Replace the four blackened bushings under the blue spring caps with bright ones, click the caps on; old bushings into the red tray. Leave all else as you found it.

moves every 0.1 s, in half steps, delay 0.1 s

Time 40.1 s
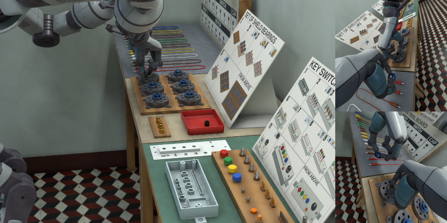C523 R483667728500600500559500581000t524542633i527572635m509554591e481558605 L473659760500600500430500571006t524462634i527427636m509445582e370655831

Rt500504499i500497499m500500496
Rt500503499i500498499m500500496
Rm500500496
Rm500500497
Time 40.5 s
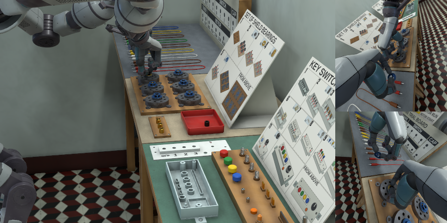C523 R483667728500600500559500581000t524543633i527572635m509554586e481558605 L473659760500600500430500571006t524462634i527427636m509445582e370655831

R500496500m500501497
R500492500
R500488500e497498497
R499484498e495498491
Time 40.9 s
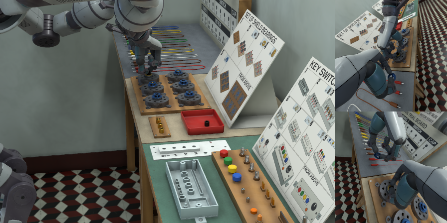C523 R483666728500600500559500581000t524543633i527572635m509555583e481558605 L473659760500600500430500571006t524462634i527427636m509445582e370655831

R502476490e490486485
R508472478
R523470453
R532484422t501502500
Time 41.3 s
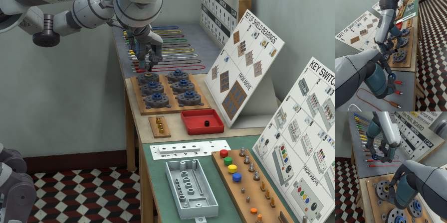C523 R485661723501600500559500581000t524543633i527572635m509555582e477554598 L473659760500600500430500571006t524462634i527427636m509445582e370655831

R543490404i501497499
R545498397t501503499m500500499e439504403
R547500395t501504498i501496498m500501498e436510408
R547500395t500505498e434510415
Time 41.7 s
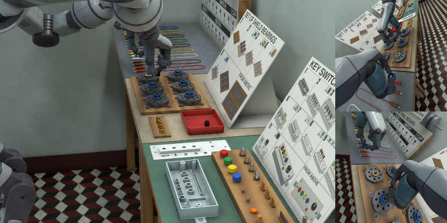C523 R493660704500600500559499581000t525542633i527572635m509555582e468554582 L473659759500600500430500571006t524462634i527427636m509445582e370655831

R548500397i500495498m500501498e433512420
R548500397t501506497i501494497m500500498e434518428
R547500395e431526427
R547500395t501507497e431536430
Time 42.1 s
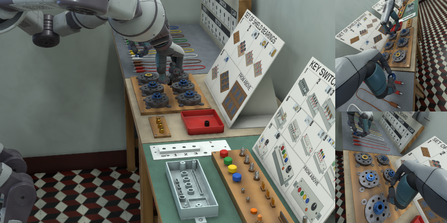C523 R503660682500600501559499581001t524543633i527572635m509556579e453557564 L473659760500600500430500571006t524462634i527427636m509445582e370655831

R547500395e432548439
R547502395e433560443
R547502395e434572450
R548500397e440568458
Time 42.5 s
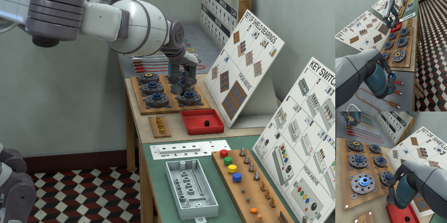C523 R512659660500600501559499581001t524543633i527572635m509556579e438568550 L473659760500600500430500571006t524462634i527427636m509445582e370655831

R545508397e448566468
R544516402e458554477
R535538423e481526489
R522558451
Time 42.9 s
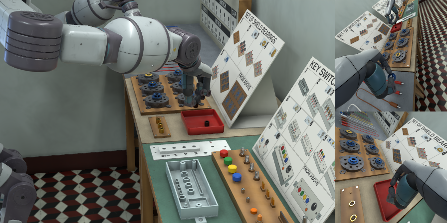C523 R522662639500600501559499581001t524543633i527572635m509556579e426582543 L473659759500600500430500571006t524462634i527427636m509445582e370655831

R511558478
R503546495t501505498i501495497
R500526500t500502499i500498499
Rt500499500i500501500
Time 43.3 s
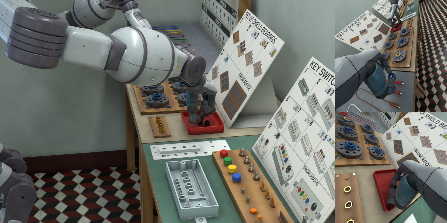C523 R524673634500600500559500581001t524543633i527572635m509556579e428581544 L473659760500600500430500571006t524462634i527427636m509445582e370655831

hold
R500500500t500498500i500502500
Rt500497500i499504500m500499505
Rt500497500i499505500m500500507
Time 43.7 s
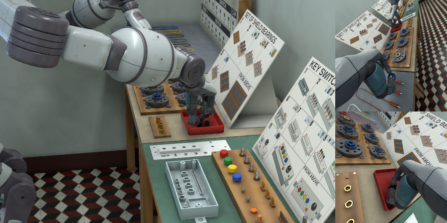C523 R524674634500600500559500581003t524541633i527574635m509555580e429580544 L473659759500600500430500571006t524462634i527427636m509445582e370655831

Rm500500507
Rm500500507
Rm500500506
Rm500499505
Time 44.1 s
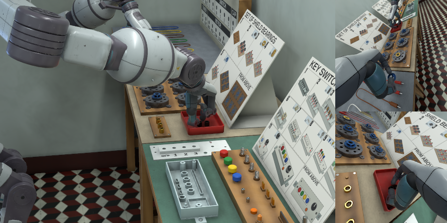C523 R524674634500600500559500581007t524539633i526578635m509555588e429580544 L473659760500600500430500571006t524462634i527427636m509445582e370655831

Rm500500503
hold
Rm500500501
hold
R500496500
R500482500
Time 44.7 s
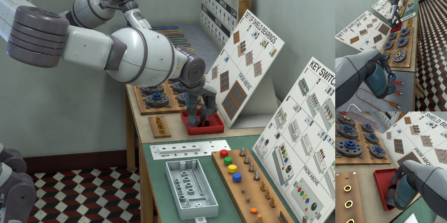C523 R524673634500600500559500581007t524539633i526578636m509554593e428580544 L473659760500600500430500571006t524462634i527427636m509445582e370655831

R493466501
R468460502
R442464501e427590474
R419478501e410608475
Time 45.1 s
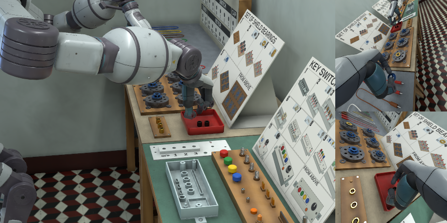C523 R520667635500600500559500581007t524539633i526578636m509554593e423586542 L473659760500600500430500571006t524462634i527427636m509445582e370655831

R409494502e412598484
R412506502e417574487
R426506504
R443504503
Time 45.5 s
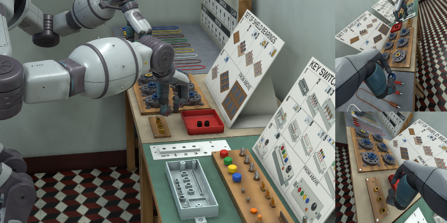C523 R500666635501600500559499581007t524539633i526578636m509554593e401609537 L473659760500600500430500571006t524462634i527427636m509445582e370655831

R460502502
R480502501
hold
R500500500
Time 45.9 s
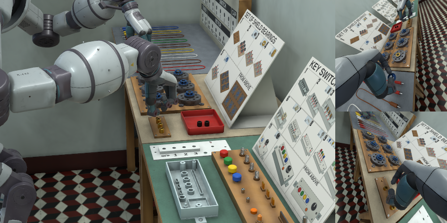C523 R494666635501600500559500581007t524539633i526578636m509554593e396613537 L472659759500600500430500571006t524462634i527427636m509445582e370655831

hold
R498502501
R492514509
R487526519
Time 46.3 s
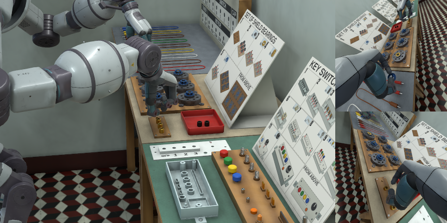C523 R494667636500600500559500581007t524539633i526578636m509554593e397612537 L473659759500600500430500571006t524462634i527427636m509445582e370655831

R489532514
R495530507
R500520500
hold
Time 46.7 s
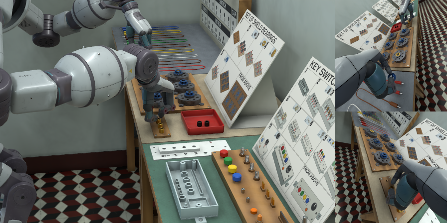C523 R492673638500600500559500581007t524539633i526578636m509554593e397612537 L473659760500600500430500571006t524462634i527427636m509445582e370655831

R500500500
Rt500502500i500498500
Rt500505500i501495500
hold
Ri501495500
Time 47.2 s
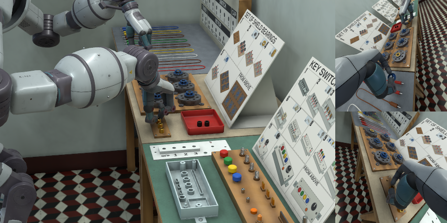C523 R492673638500600500559500581002t524542633i527575636m509554593e397613537 L473659760500600500430500571006t524462634i527427636m509445582e370655831

Rt500503500i500495500
Rt500498500i499500500
Rt500500499i500498498m500500499
Rt500503498i501496497m500500496
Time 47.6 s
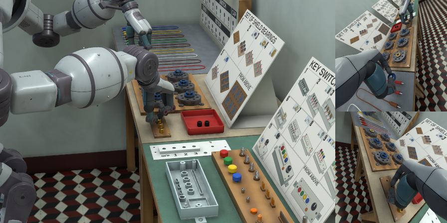C523 R492673638500600500559500581000t524542633i527572636m509554593e397613537 L473659760500600500430500571006t524462634i527427636m509445582e370655831

Rt500507497i501493497
Rt501507497m500500496
Rm500500496
Rm500500496
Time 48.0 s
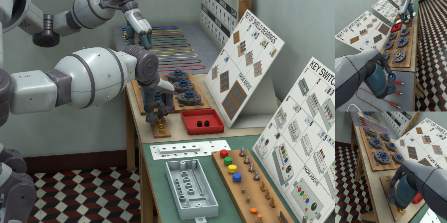C523 R492673638500600500559500581000t524542633i527572636m509554588e397613537 L473659760500600500430500571006t524462634i527427636m509445582e370655831

Rt501505498i501495498m500500496
Rt501503499i501497499m500500496
R500496500t500503499
R500492500m500501498
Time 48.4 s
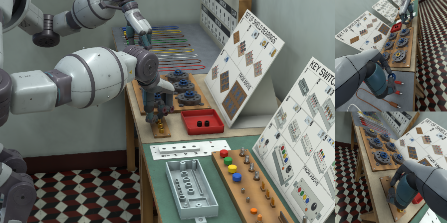C523 R492673638500600500559500581000t524542633i527572636m509554583e397613537 L473659760500600500430500571006t524462634i527427636m509445582e370655831

R500488500i500497498m500501500
R500484500
R500472503
R499460508
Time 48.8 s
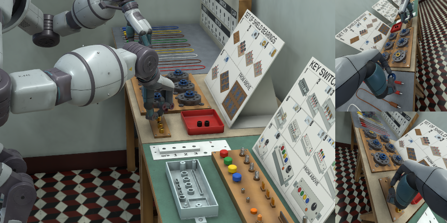C523 R492670638500600500559500581001t524542633i527572636m509555582e397613537 L473659760500600500430500571006t524462634i527427636m509445582e370655831

R497450531
R494448559
R491464587e578432504
R491486603t501504498i501496498e604400514
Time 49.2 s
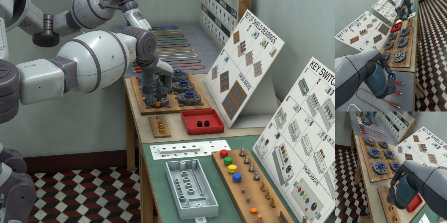C523 R491660646500600500559500581001t524542634i527572636m509555582e402609538 L472659759500600500430500571006t524462634i527427636m509445582e370655831

R490498596501500502500t501505498m500500499
R491500582i501495498m500500498
R492500573t501506497i501494497m500500497 L500498500499500498500
R490500577e599372556
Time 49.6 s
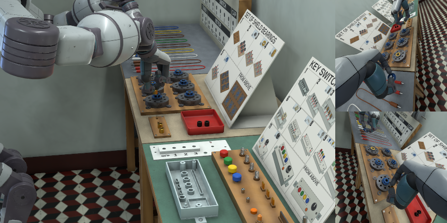C523 R490659666499600499559501581001t524542634i527572636m509556581e424586542 L473659760500600500430500571006t524462634i527427636m509445582e370655831

R488502587t501507497e602388572
R488504597e606410589
R489502604e603432599 L500502500
R489500610
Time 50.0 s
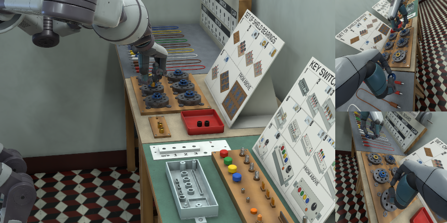C523 R487659685499600500559501581001t524542634i527572636m509555579e446561557 L473659760500600500430500571006t524462634i527427636m509445582e370655831

R488502613
R488500613
R488500613
R489504607e566508601
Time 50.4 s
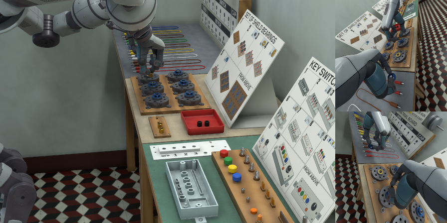C523 R485659711499600500559501581001t524542634i527572636m509555579e470551588 L473659759500600500430500571006t524462634i527427636m509445582e370655831

R490508596e555520590
R493516570e539522571
R495522545e527522545
R498520523
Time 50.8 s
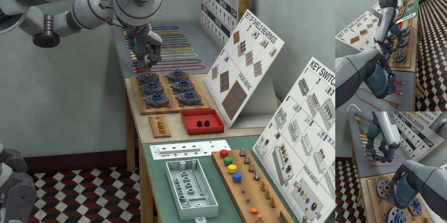C523 R483662726499600500559501581001t525542634i527572636m509555579e479553602 L473659760500600500430500571006t524462634i527427636m509445582e370655831

R501512507t501506497m500500499
Rt500504498i500496498
Rt500503498i500497498m500500501
Rm500500503
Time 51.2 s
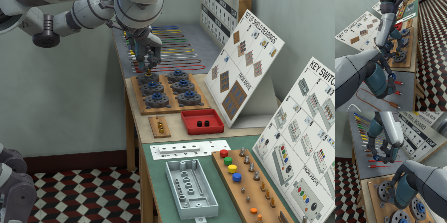C523 R483664728500600500559500581001t525542634i527572636m509555578e481556605 L473659759500600500430500571006t524462634i527427636m509445582e370655831

R500502500
R500506500m500500502
R502510499
R502512499
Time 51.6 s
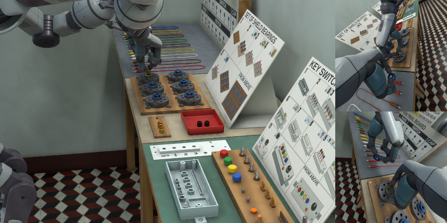C523 R483665728500600500559500581001t524542633i527572635m509555582e481556605 L473659760500600500430500571006t524462634i527427636m509445582e370655831

R500512500
R500510500
R500508500t500502499i500498499
Rt500500501i500499500
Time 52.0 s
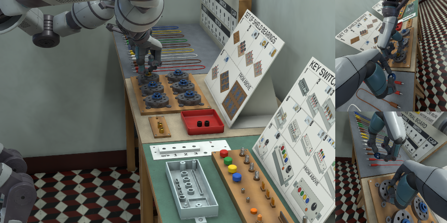C523 R483667728500600500559500581001t524542633i527572635m509555582e481558605 L473659759500600500430500571006t524462634i527427636m509445582e370655831

Rt500499500i500501500
hold
Rt500498500i500502500
Rt500497500i499505500m500499503
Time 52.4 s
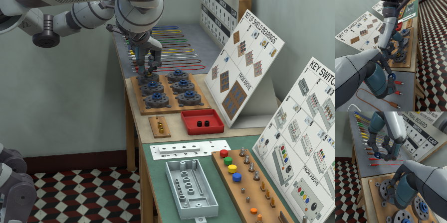C523 R483667728500600500559500581002t524541633i527572635m509555582e481558605 L473659759500600500430500571006t524462634i527427636m509445582e370655831

Rt500497500i499505500m500499506
Rm500500507
Rm500500507
Rm500500505
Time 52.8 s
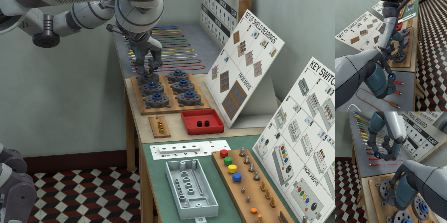C523 R483667728500600500559500581007t524538633i526578636m509555589e481558605 L473659759500600500430500571006t524462634i527427636m509445582e370655831

hold
Rt500501500
Rm500500501
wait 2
R500482500
R501462494
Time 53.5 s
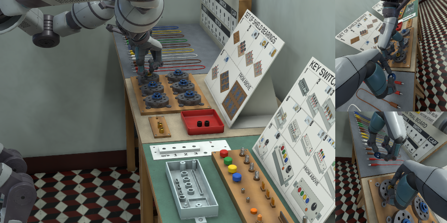C523 R483667728500600500559500581007t524539633i526578636m509554593e481558605 L473659759500600500430500571006t524462634i527427636m509445582e370655831

R510446474
R518446449t500498500i500502500 L500500497
R526462425498494501500t500495500i500505500 L503500482
R533482407497488503500t500491501i499508499e444480412 L509500464
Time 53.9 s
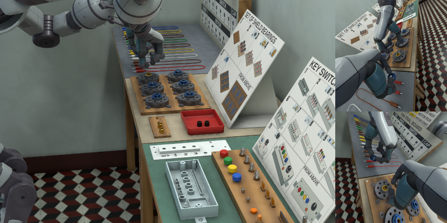C523 R485656721500600501559499581008t524538633i526579636m509554593e473550593 L473659759500600500430501571006t524462634i527427636m509445582e371656831

R536496401497486503500t500489501i499510499e441486411 L519500444
R537500400497486503500t500489501i498511501e441492421 L523502427
R536502401496486501500t497489506i498511507e442490429 L526504415
R536500404496484501500t496489512i498507510e444490437 L526502412
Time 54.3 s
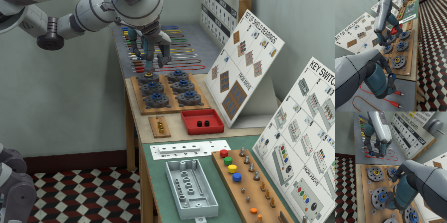C523 R492655703499600499551501586024t524527634i525589635m509554593e464548579 L476660749500600500430500571006t524462634i527427636m509445582e377657825

R532502412497484503500t497490515i497510516 L524506419t501495498i501503499m500501501
R526502425497486503500t500490512i499507512 L520508432
R522500444497486503500t502490507i499511507 L515514455
R515500462496486501500t503491503i500511502 L509518472t500496498
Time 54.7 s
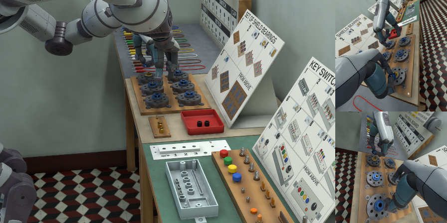C523 R498656684499600497541503591045t521513650i521603652m509554593e453549567 L481661731500600500430500571006t524462634i527426636m509445582e388659815

R508500481496490501500t501489501i500512501 L503514487
Rt500491500i500509500
Rt498494500i500504500 L501500502
R500500500
